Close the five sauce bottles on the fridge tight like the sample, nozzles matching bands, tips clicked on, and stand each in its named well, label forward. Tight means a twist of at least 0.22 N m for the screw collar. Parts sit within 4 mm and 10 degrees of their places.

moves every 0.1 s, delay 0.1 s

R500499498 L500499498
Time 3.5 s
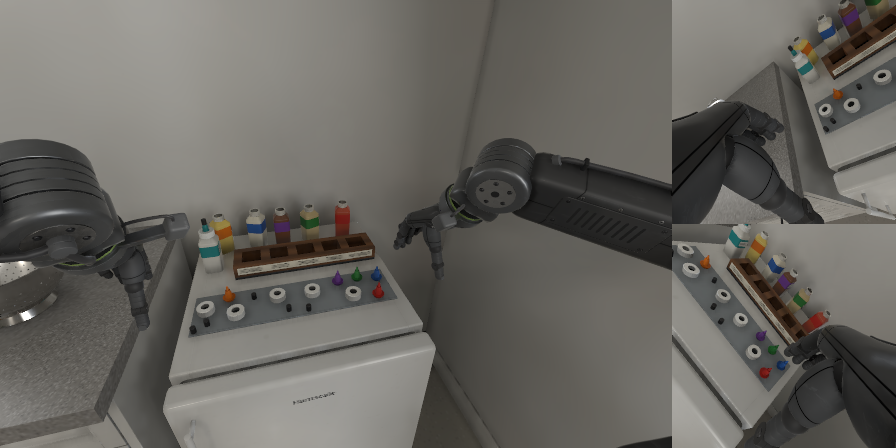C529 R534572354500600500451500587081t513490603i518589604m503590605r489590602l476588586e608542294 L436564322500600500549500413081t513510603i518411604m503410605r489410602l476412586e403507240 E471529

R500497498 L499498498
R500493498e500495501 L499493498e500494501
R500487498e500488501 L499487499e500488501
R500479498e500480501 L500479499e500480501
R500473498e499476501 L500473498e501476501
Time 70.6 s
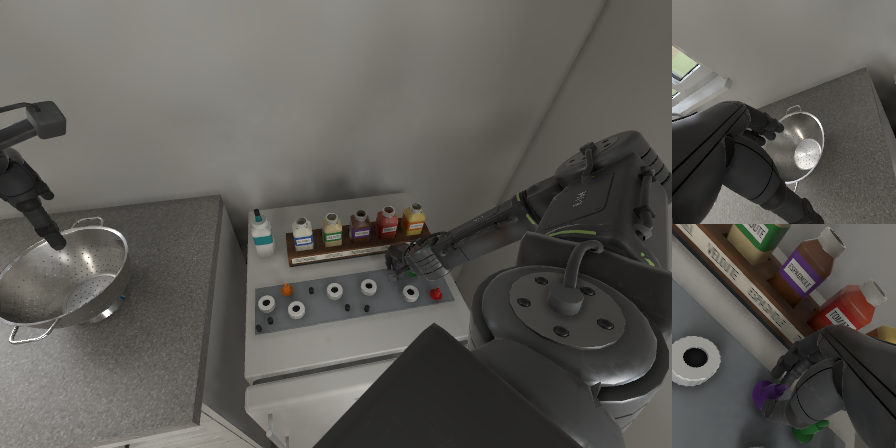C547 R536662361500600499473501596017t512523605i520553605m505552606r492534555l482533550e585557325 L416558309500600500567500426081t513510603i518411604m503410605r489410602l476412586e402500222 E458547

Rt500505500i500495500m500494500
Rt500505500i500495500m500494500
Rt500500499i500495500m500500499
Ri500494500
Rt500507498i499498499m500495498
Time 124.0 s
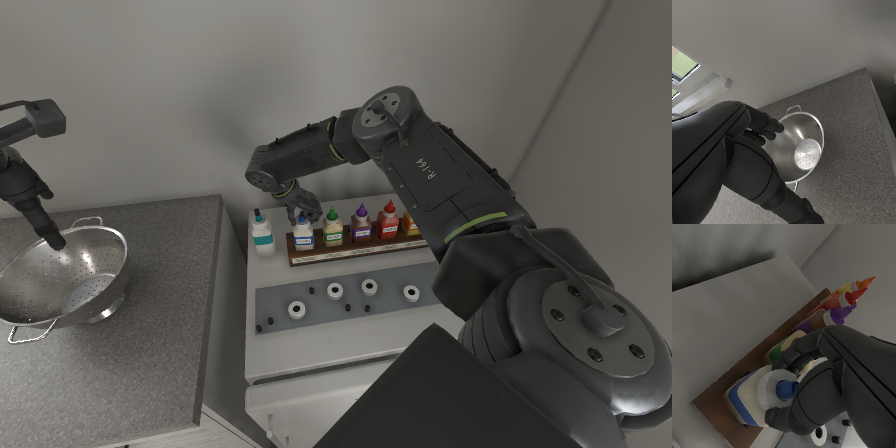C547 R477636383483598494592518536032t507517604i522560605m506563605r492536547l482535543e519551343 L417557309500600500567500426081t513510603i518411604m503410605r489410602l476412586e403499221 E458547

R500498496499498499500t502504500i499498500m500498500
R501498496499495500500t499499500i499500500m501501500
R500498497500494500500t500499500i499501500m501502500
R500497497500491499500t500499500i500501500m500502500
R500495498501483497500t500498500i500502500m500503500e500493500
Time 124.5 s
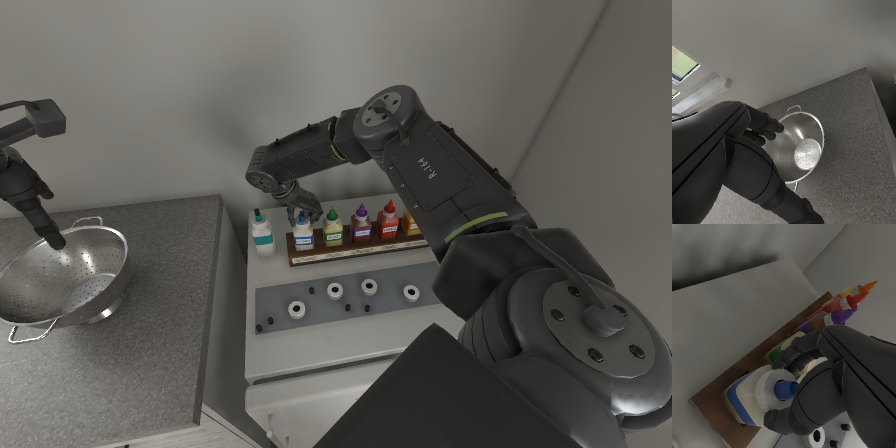C547 R477635382484598493590517541037t507514604i522562605m506565606r492536547l482535543e520550343 L417557309500600500567500426081t513510603i518411604m503410605r489410602l476412586e403500221 E458547

R499491498502477496500t501493500i499506500m500506500r500499502l500500501e502489500
R499482498503482495500t503491500i499511500m500509500r500499503l500499503e500485500
R499474496504489494500t504493500i498509500m500506500r500497504
R499463492505490494500t504497500i499504500m499502500r500499505l501499504
R499462484505483494500e507469498
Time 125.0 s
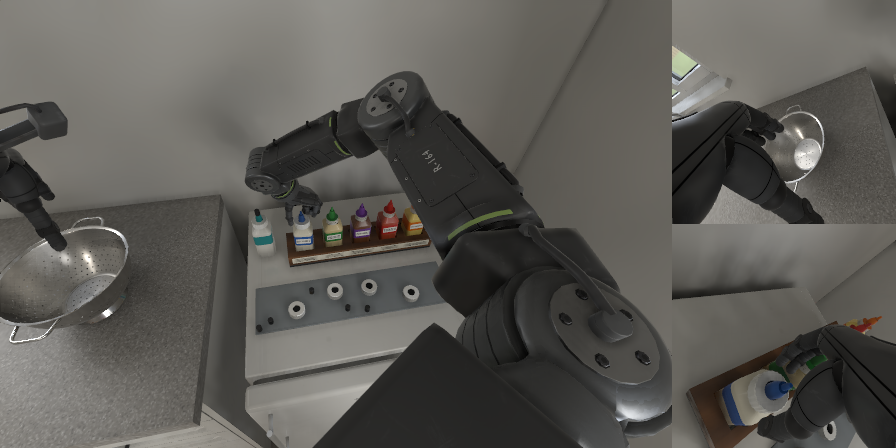C547 R476631382491599493579511561054t510506604i521572606m506573606r492534550l482534546e521546344 L417557309500600500567500426081t513510603i518411604m503410605r489410602l476412586e403500222 E458547

R499473472505469495500r500501503l501499503e513468498
R499492461505457496500r500500502l500499502e515475498
R499512453503449497500e521492501
R498529450501445498500r500500501e529515505
R498542450500444500500e534538506
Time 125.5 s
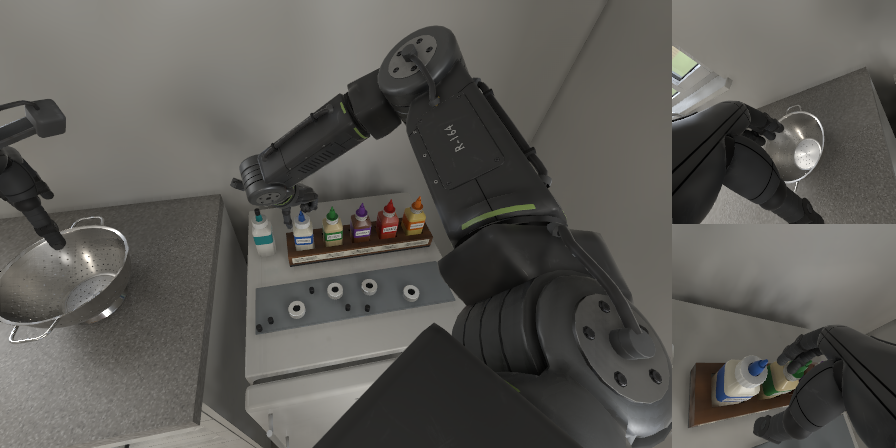C547 R476624369500600500535500594055t512506604i520573606m505573606r492534555l482533550e530536344 L417557309500600500567500426081t513510603i518411604m503410605r489410602l476412586e403500222 E458547

R498550450499443501500e539552505
R498554449499443501500e539558500
R499554450499444501500e538556496
R500553451500445501500e534553492
R500549456500450501500e528546490
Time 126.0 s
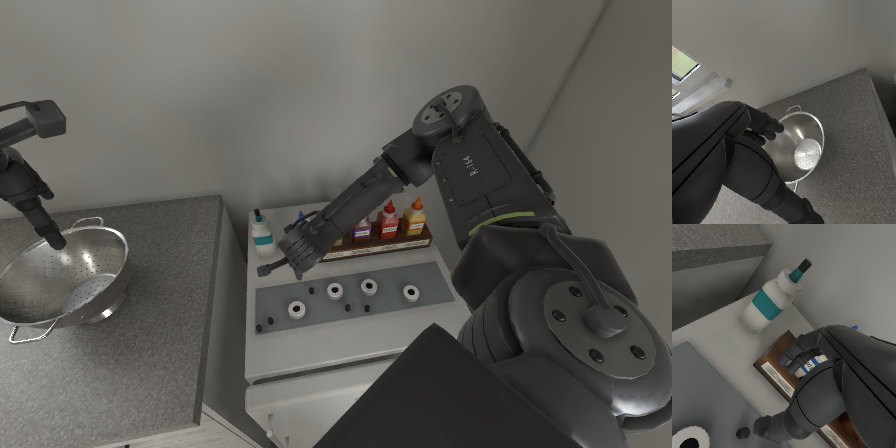C547 R474646347501600500453501588055t512505604i520573606m505573606r492534555l482532550e545558344 L416558309500600500567500426081t513510603i518411604m503410605r489410602l476412586e403500222 E458547

R500538466500460501500e517532492
R501526477500473501500
R501514488500486501500
hold
hold
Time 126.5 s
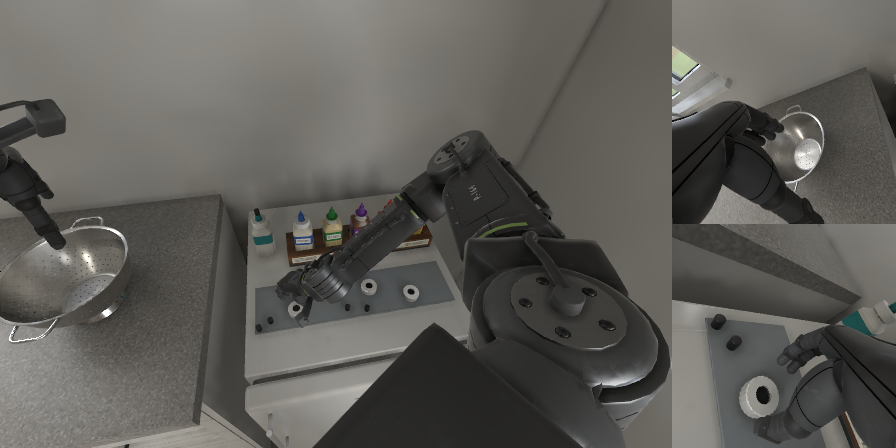C547 R474658336500600501418500557055t512505604i520573606m505573606r492534555l482532550e549567342 L416557309500600500567500426081t513510603i518411604m503410605r489410602l476412586e403500222 E458547

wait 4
R500500499
hold
hold
hold
R500506499t500504500i500497500m500496500
R500513499t500505500i500496500m500495500
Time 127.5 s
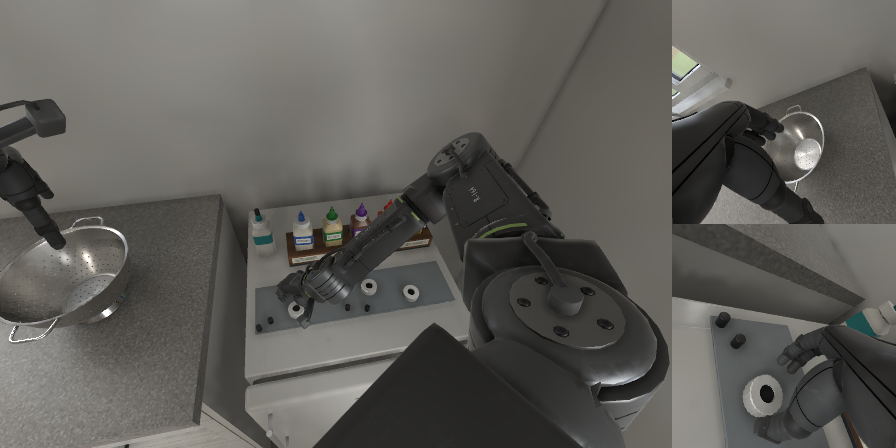C547 R475659336500600500418500557053t512506604i520572606m505572606r492534555l482532550e549567342 L416557309500600500567500426081t513510603i518411604m503410605r489410602l476412586e403500222 E458547

R500516499t500505500i500496500m500495500
R500514499t500505500i500495500m500494500
R500508499t500504500i500495500m500495500
Rt500504500i500495500m500494500
Rt500504500i500494500m500494500
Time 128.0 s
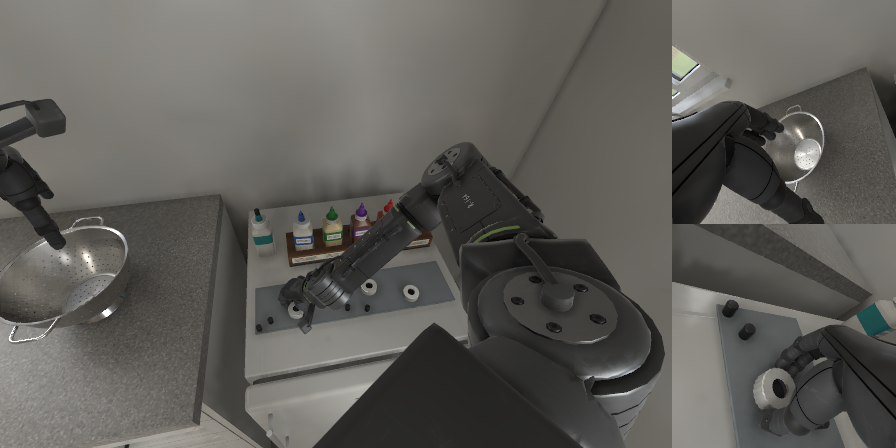C547 R475664336500600500418500557038t512513604i520565606m505563606r492534555l482532550e548571341 L416557309500600500567500426081t513510603i518411604m503410605r489410602l476412586e403500222 E458547

Rt500504500i500494500m500494500
Rt500499500i500494500m500500499
Rt500504500i499498500m500497499
Rt501511498i499497499m500495498r500500499l500501499
R501498499t501513498i499496499m500494499r500500497l501500498
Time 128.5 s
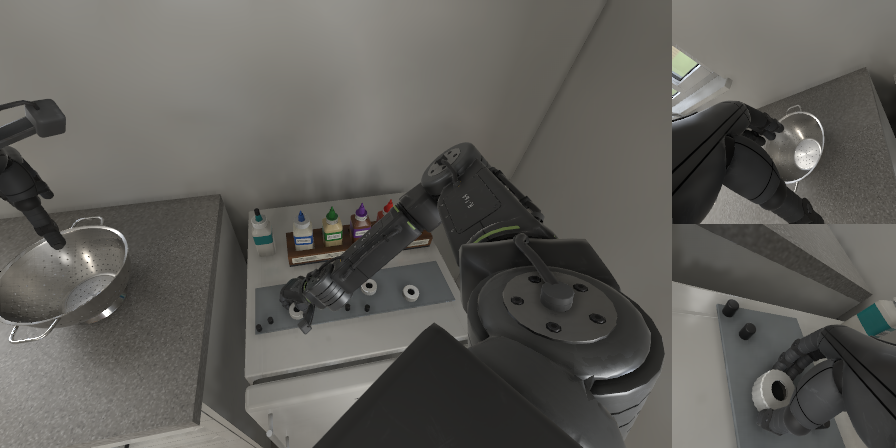C547 R475664336500600500418500557034t512513605i520561606m505560605r492534555l482533550e548571341 L416557309500600500567500426081t513510603i518411604m503410605r489410602l476412586e403500222 E458547

R501494500l501500498
R505488501t501512498i499494498m500493498r500500498l501500498
R516477504500499500500i499494499r500500498l500500498
R531467509500498500500r500500498l500500498
R546459518500494500500e564470485
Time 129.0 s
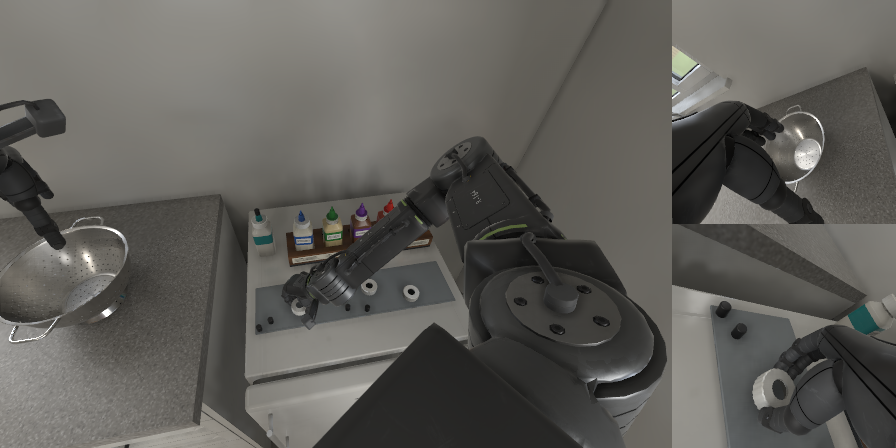C547 R479658338500600500417500556033t513515604i520561606m505560605r492534551l482533546e555566341 L417557309500600500567500426081t513510603i518411604m503410605r489410602l476412586e403500222 E458547

R554456525499490500500t501514498i499493499m500492498r500500498l500500498e573469475
R551457530499485500500t501516497i499492498r500500498e566469472
R543458533500482500500m500492497r500500498l500501498e552473473
R530462533500480500500r499501498e534481480
R519466534500478500500e521489485
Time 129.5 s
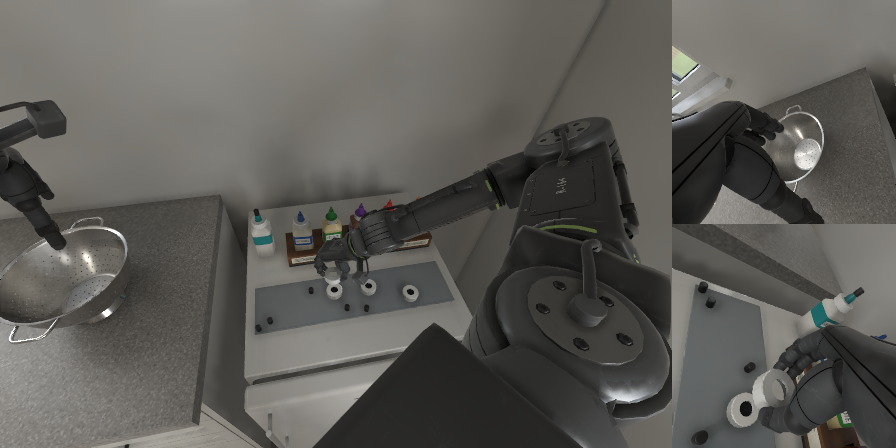C547 R498642349501600500408501540033t513515604i520560605m505560605r492534549l482533544e577555332 L416557309500600500567500426081t513510603i518411604m503410605r489410602l476412586e402500222 E458547

R513468534500477501500t500516497l500501499
R508468538500472500500
R503467544500464500500e483498513 Le500500500
R495467551499456501500r500501499
R485471557499450502500
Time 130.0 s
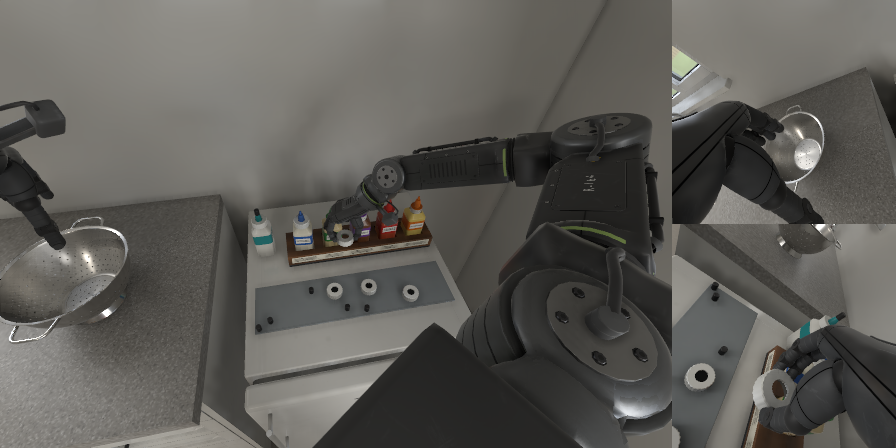C547 R503627369502600500400502493033t512515604i520560605m505560605r491535547l482535543e578552332 L416557309500600500567500426081t513510603i518411604m503410605r489410602l476412586e403500222 E458547

R479477554499451502500
R478486543500460502500
R483493526500473501500
R491498511501486500500
R498499502
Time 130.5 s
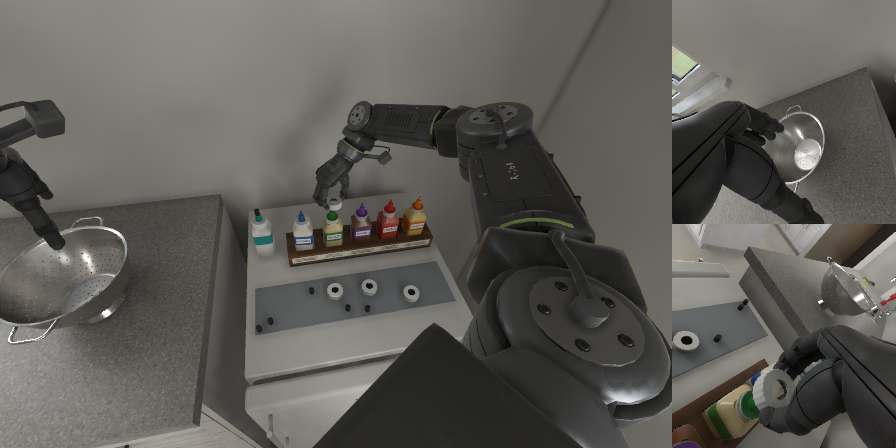C547 R496621386499600499418499443033t512515604i520560605m505560605r491536547l482535543e552555342 L417557309500600500567500426081t513510603i518411604m503410605r489410602l476412586e404499221 E458547

hold
R501499498501500499500
hold
R499501499
R499504498
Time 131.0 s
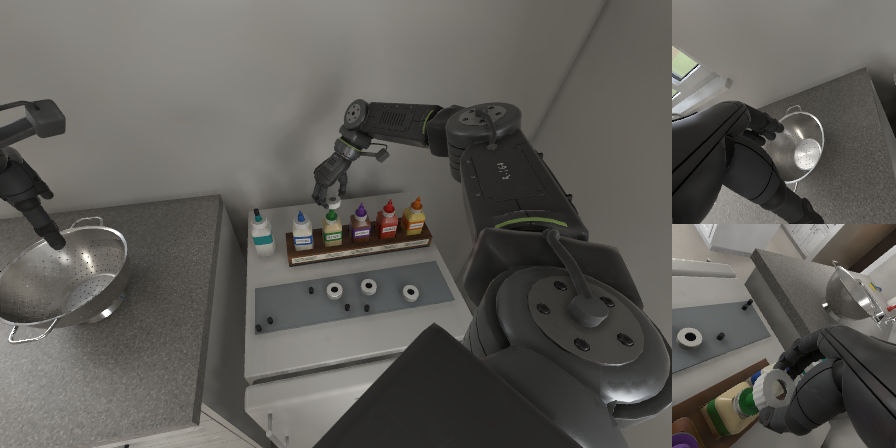C547 R495622386500600500418500442033t512515604i520560605m505560605r491536547l482535543e551555343 L416557309500600500567500426081t513510603i518411604m503410605r489410602l476412586e403500222 E458547

R499509497
R500515497
R500520498
R500523498
R500522498e488509501
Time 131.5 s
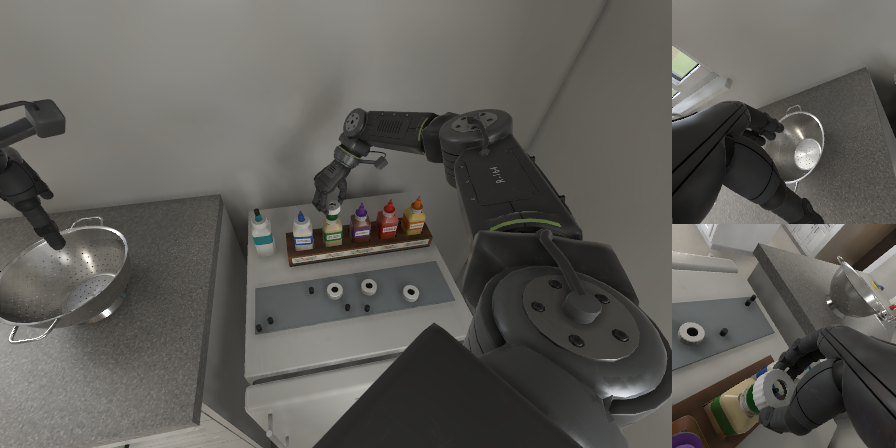C547 R495628386500600500418500442033t512515604i520560605m505560605r491536547l482535543e549559343 L416557309500600500567500426081t513510603i518411604m503410605r489410602l476412586e403500222 E458547

R500519498
R500513498
R500507498
R501505498500510500500
R501504499500533499500
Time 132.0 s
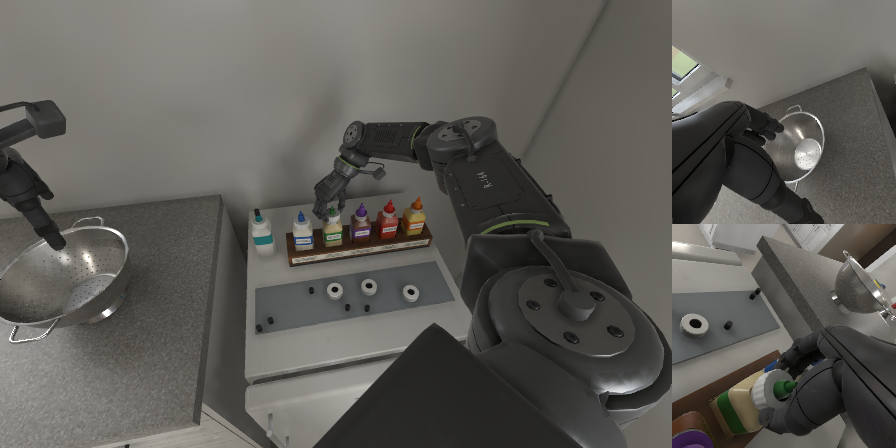C547 R495634386500600500417500444033t512514604i520559605m505559604r491536547l482535543e547561344 L416557309500600500567500426081t513510603i518411604m503410605r489410602l476412586e403500222 E458547

R501503499500554499500t502517497i499494499m500494499r500501500
R501501499501565500500e552481487
R501498498501563501500
R500498497501552502500
R499499497501540502500e508478499
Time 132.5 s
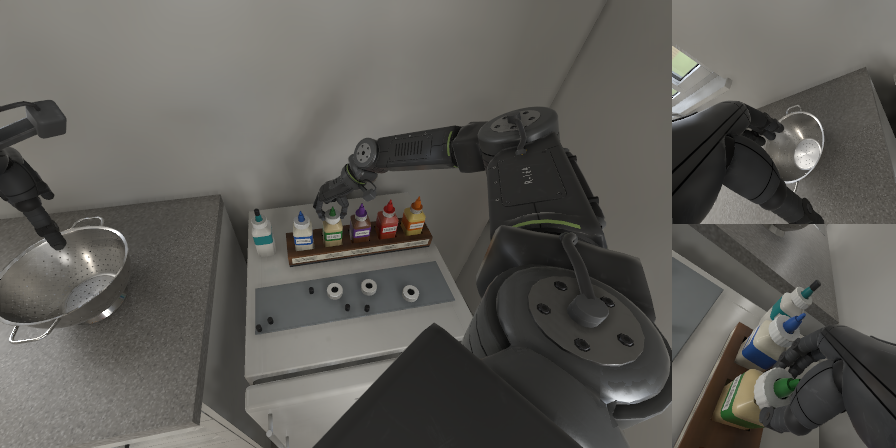C547 R495635387502600500403502523033t512515604i520561605m504560605r492536547l482535543e564554339 L416557309500600500567500426081t513510603i518411604m503410605r489410602l476412586e403500222 E458547

R499499498501532502500
R500499498500529501500e493478503
R500499496499530501500e500494501
R499499496499534500500e506509498 Le500501500
R499499498501538500500e508519496 Le500501501
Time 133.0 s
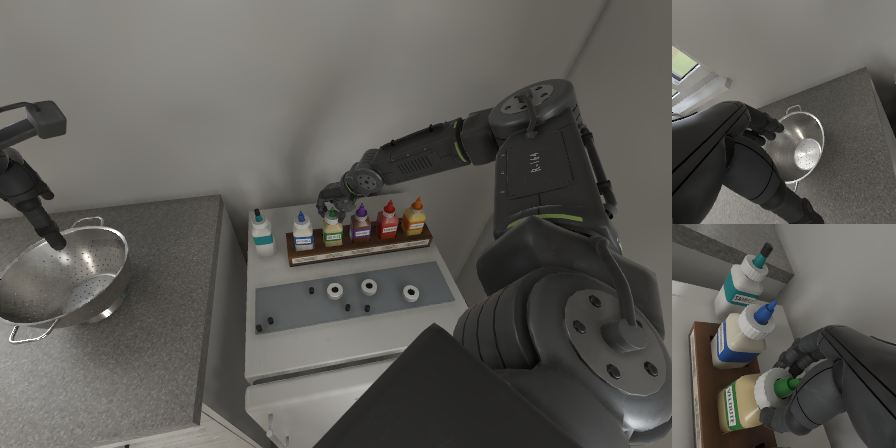C547 R495635386501600498423502564033t511515604i520561605m504560605r492536547l482535543e565548339 L416557309500600500567500426081t513510603i518411604m503410605r489410602l476412586e403500222 E458547

R501499500502542500500
R500499501502551500500
R500499500501561500500
R499499500501568500500e461507514
R500499499501571500500t503516497i499492498m501492498
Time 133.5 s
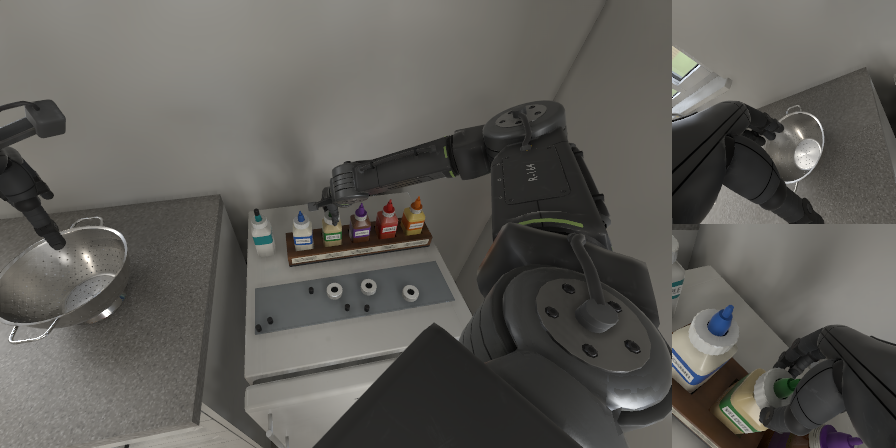C547 R495635386500600499491501600033t512515604i520561605m504560605r492536547l482535543e560554340 L416557309500600500567500426081t513510603i518411604m503410605r489410602l476412586e403500222 E458547

R500499498501572499500e441501515
R500499497500569499500e438495512
R499498497501551499500e449493508
hold
R500499498500510499500
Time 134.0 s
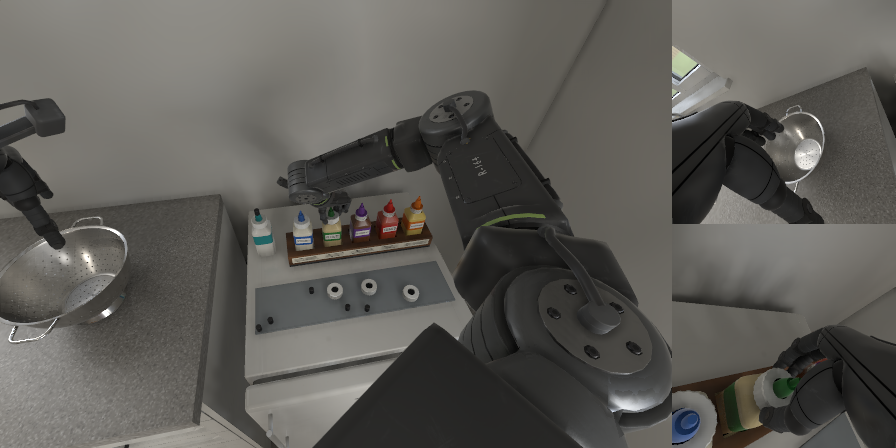C547 R496635386499600500567500574033t512515604i521560605m505560605r492536547l482535543e543553344 L416557309500600500567500426081t513510603i518411604m503410605r489410602l476412586e403499222 E458547

hold
hold
Rt504516497
Rt502509499i499496499m500495499
R500499498500498499500t500501500i500499500m500499500e497495500
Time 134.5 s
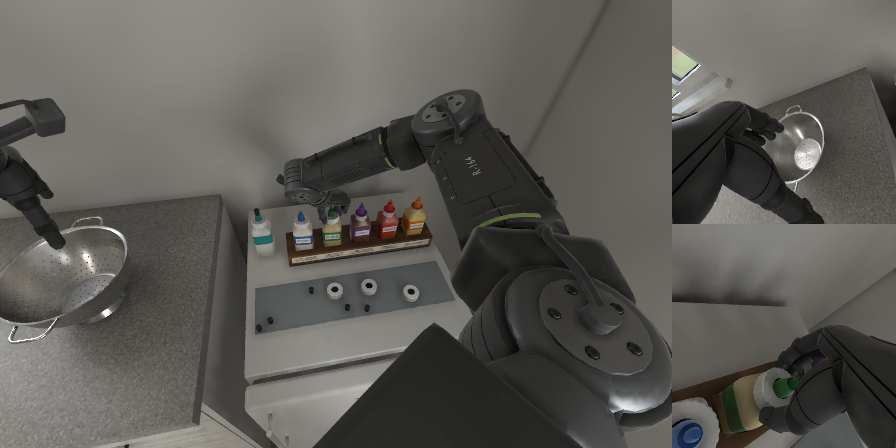C547 R495635386500600500570500571033t512515604i521561605m505561605r492536547l482535543e540552345 L416557309500600500567500426081t513510603i518411604m503410605r489410602l476412586e403499222 E458547

R500499498500496500500t500499500i500501500m500501500e495495501
R500499498500495500500t500499500i500501500m500502500
R500499499499485501500t500498500i500502500m500502500
R500499499497463502500t500497500i500502500m500502500
R500499499495443502500t500497500i500503500m500503500e548501492
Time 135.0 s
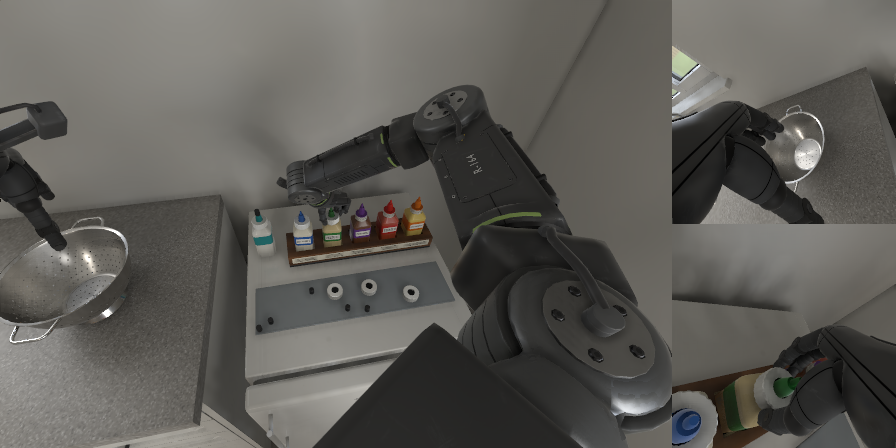C547 R496635386499600498556502583039t512512605i521563605m505564606r492536547l482535543e544551344 L417558309500600500567500426081t513510603i518411604m503410605r489410602l476412586e403500222 E458547

R501498499494431502500t500499500
R501499498493428501500i499502500m500502500r500500501l500498502e551507486
R500498499493428500500t500501500r500498505l500499504
R500499499494430499500r500499503
R499498500495435499500r500499505l501500502
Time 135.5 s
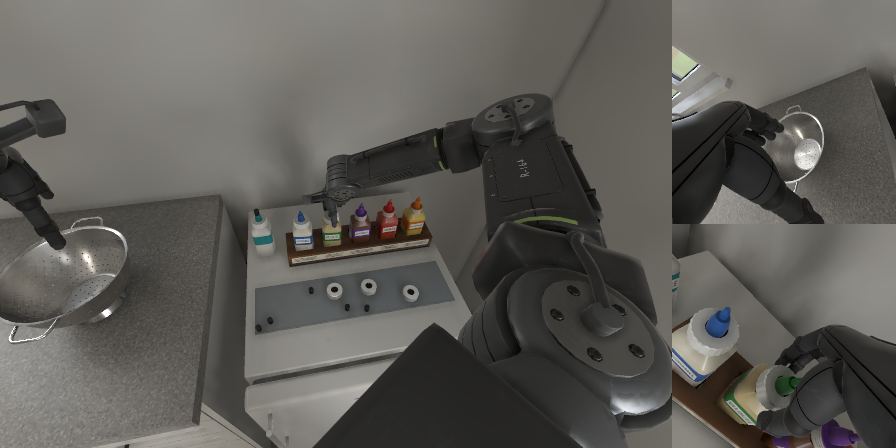C547 R495635386507599488457514589043t512511605i520566605m505567606r492535550l482533546e561552340 L416557309500600500567500426081t513510603i518411604m503410605r489410602l476412586e403500222 E458547

R498497500496439499500r500499504l500500501
R498497500497440499500r500499503l500500501
R499498499499438499500l500500501
R499498498499434500500r500500501l500500501
R499498497500430501500l500500501
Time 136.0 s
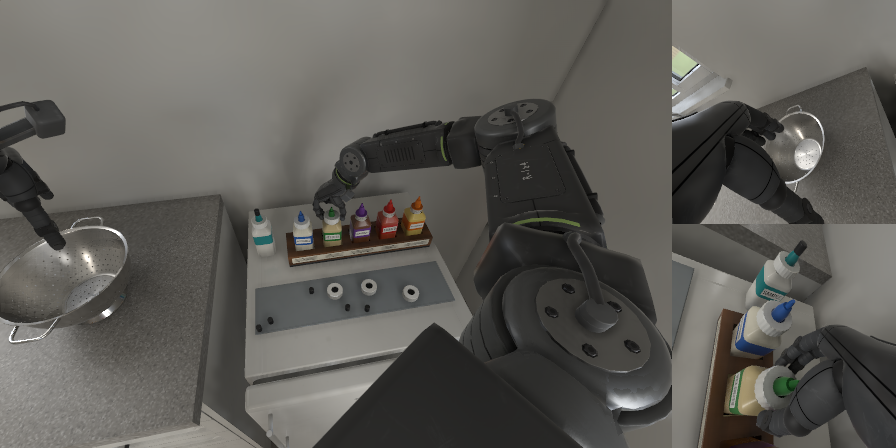C547 R496635386519598497404519519043t512512605i520567605m505567606r492534554l482533548e560555341 L416557309500600500567500426081t513510603i518411604m503410605r489410602l476412586e403500222 E458547

R499498497499427502500l500500501
R500499496499426502500l501500501e455517509
R500499496499439501500e457510507
R500499497500463500500l500500501
R500498498l500500501
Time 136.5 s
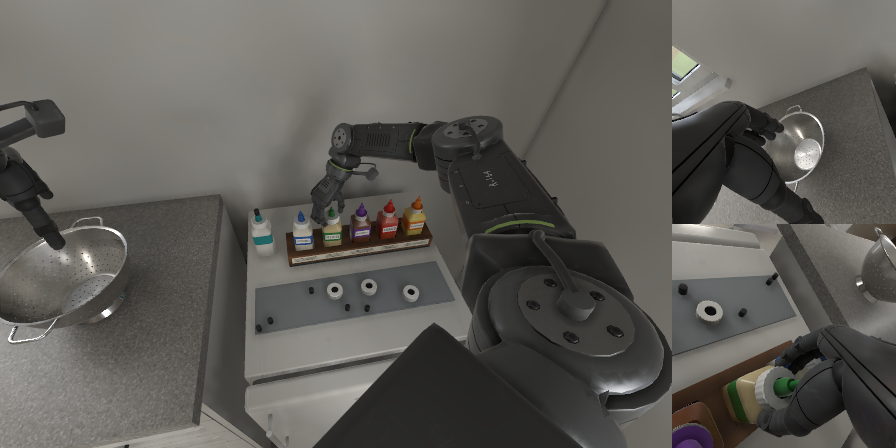C547 R495635386512599511428516433042t512512605i520566605m505567606r492534555l482533549e546560343 L416557309500600500567500426081t513510603i518411604m503410605r489410602l476412586e403499221 E458547

R501499498501496499500
hold
Rr500500501
R500499499500501500500t500505500i500495500m500494500
hold
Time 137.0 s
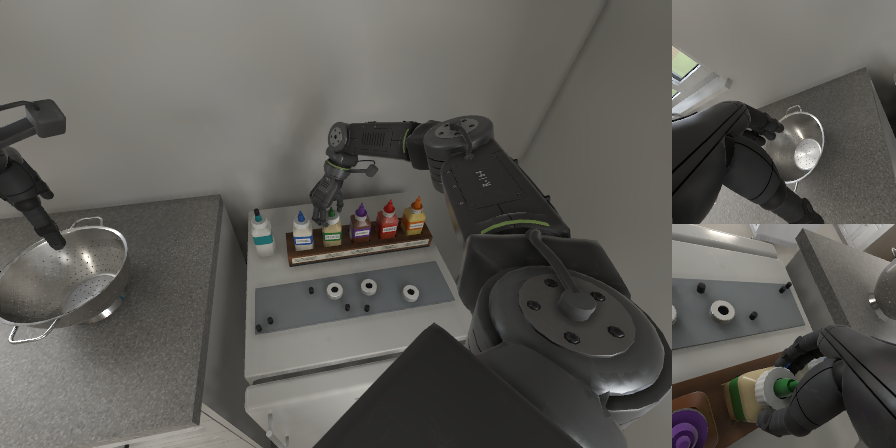C547 R495635386512598512430517430040t512513605i520565605m505565606r492534556l482533550e545560343 L416557309500600500567500426081t513510603i518411604m503410605r489410602l476412586e403499222 E458547

R500499499500503500500t500505500i500494500m500494500
R500499498500504500500i499498500m500497499
R500499498500507500500t501514497i499493498m500493497r500500498l500500499
R500499499500513500500t503523494i498489497m500489496l500500498
R500499500501527500500t503526493i499488497m500488496r500500497l501500498
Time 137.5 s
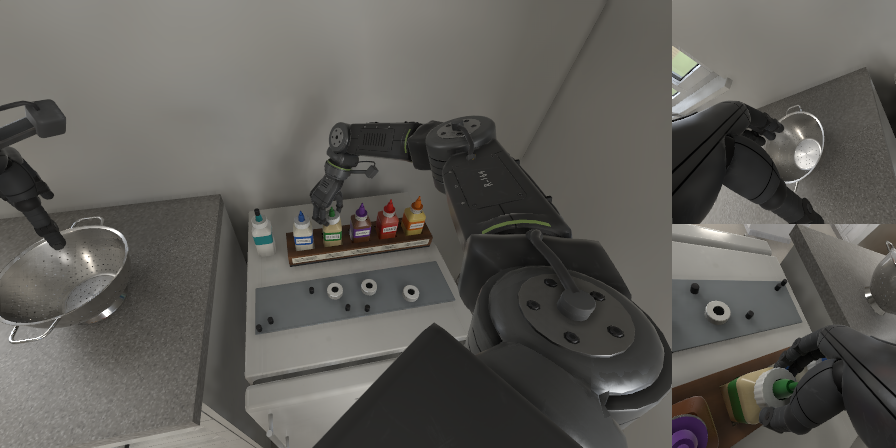C547 R495635386513599511425517436034t512516604i520562605m505562605r492534554l482533549e546560343 L417557309500600500567500426081t513510603i518411604m503410605r489410602l476412586e403499222 E458547

R500498500501545500500t503526493i498486497m499486496l501500498
R500498500501559500500r500500498l501500498e532487495
R501498500500567500500r500500498l500500498
R501499500500568501500r500500498l500500498
R501499499500565501500
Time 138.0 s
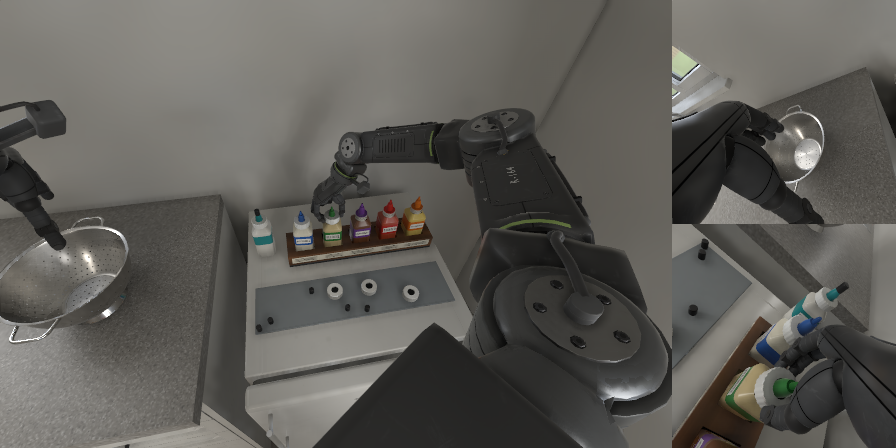C547 R495635386518598498402519511033t512516605i520562605m504562605r492534551l482533546e559555341 L416557309500600500567500426081t513510603i518411604m503410605r489410602l476412586e403500222 E458547

R500499499501562501500r500500498l500500498
R501499499501562500500e507497497
R501499499501563500500
R501499499501566500500r500501498l500501499
R501499499501568500500
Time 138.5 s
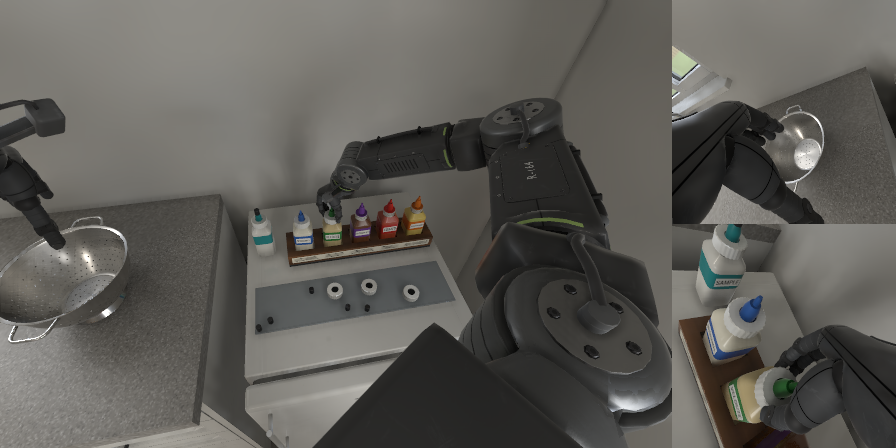C547 R495635386509598484451518586033t512517605i520562605m504562605r492534549l482534544e562553340 L416557309500600500567500426081t513510603i518411604m503410605r489410602l476412586e403499222 E458547

R501499499501569500500e475503508
R501499499501569499500
R502499498500570499500e462499510
R501499497500570499500r499501499l500501500e457500510
R501499497500570499500e452492509
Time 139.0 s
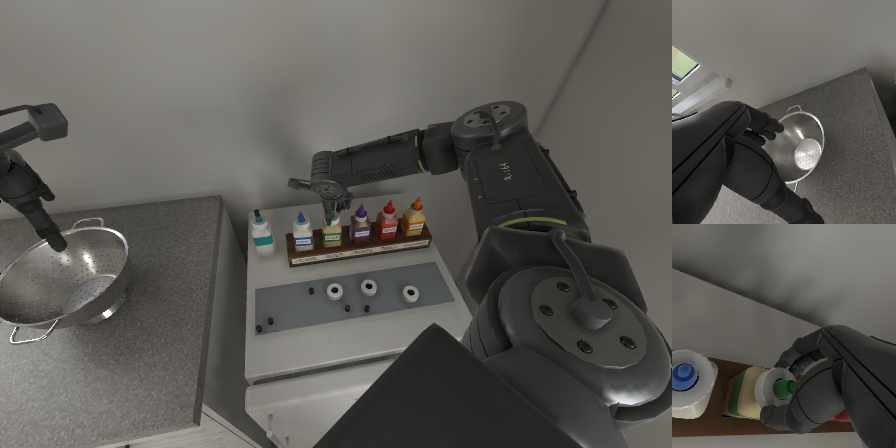C547 R495636386490598485549518586033t511516605i520562605m504561605r492535547l482535543e550554343 L416558309500600500567500426081t513510603i518411604m503410605r489410602l476412586e403500222 E458547

R501499497499569498500e448490507
R501498497499570498500e448489504
R500498497500566499500e452493502
R499498497500547499500
hold
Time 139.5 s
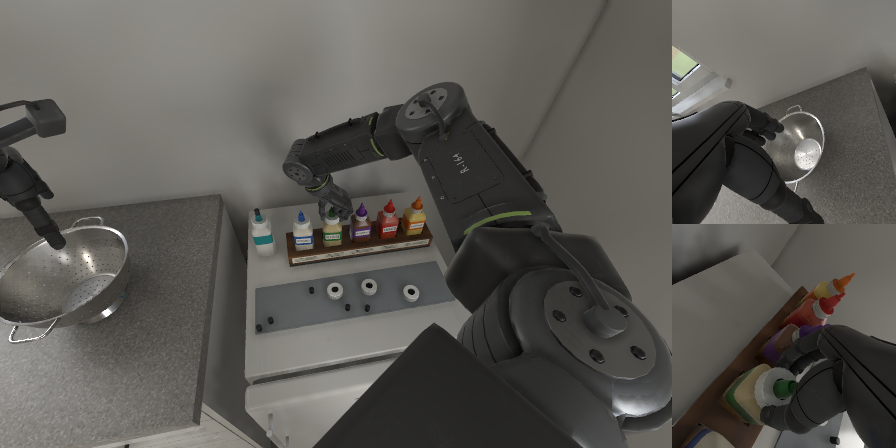C547 R496635386483598499598517509033t511516605i520562605m504562605r491535547l482535543e532550345 L417557309500600500567500426081t513510603i518411604m503410605r489410602l476412586e404499222 E458547

R500498498
hold
hold
hold
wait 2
R500497497
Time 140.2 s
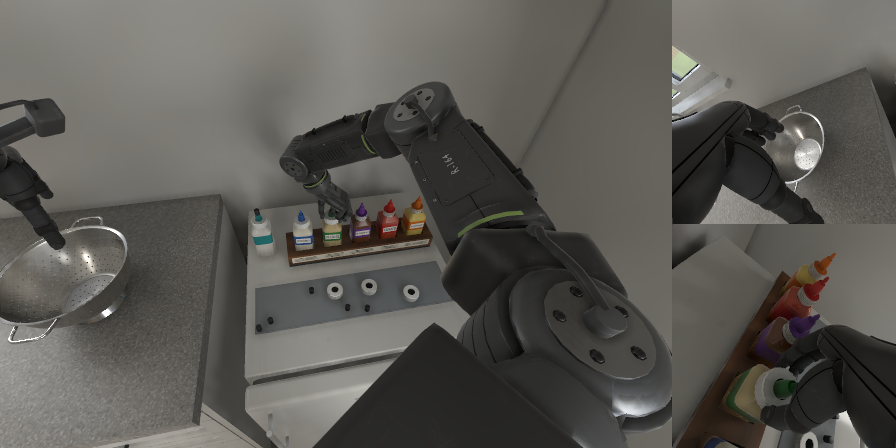C547 R496635386483599499599517502033t511516605i520562605m504562605r491535547l482535543e531550345 L417557309500600500567500426081t513510603i518411604m503410605r489410602l476412586e403499222 E458547

hold
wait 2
Rt502513497i499493499m500493498
R500498498500498500500t499500500i500499500m500499500
R500498498500496500500t500499500i500501500m500501500
R500498498500491501500t500499500i500502500m500501500e500496501
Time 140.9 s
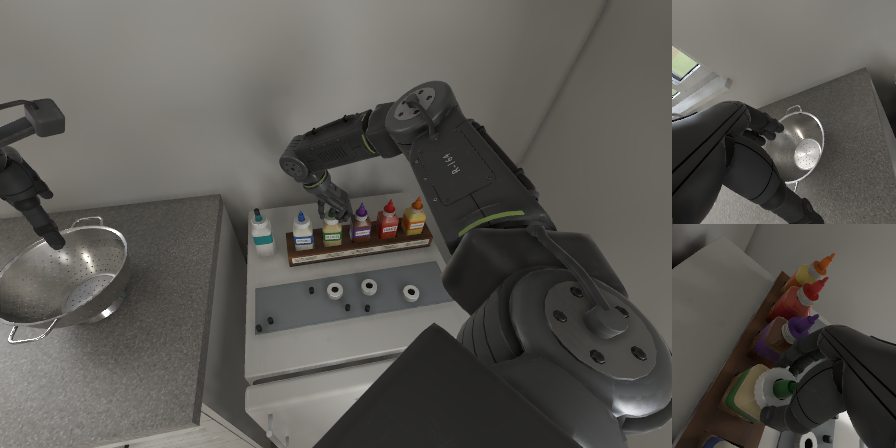C547 R496635386483599499599517503036t511514605i520563605m504562606r491535547l482535543e531550345 L417557309500600500567500426081t513510603i518411604m503410605r489410602l476412586e403499221 E458547

R500498499500472501500t500499500i500502500m500502500
R500499500500451500500t500498500i500502500m500502500
R499499500500436500500t500497500i500503500m500504500
R499500498500430500500i500502500e539500498
R499499498500429501500t501498500i500500499m500501500r500500503l501498502e548510496
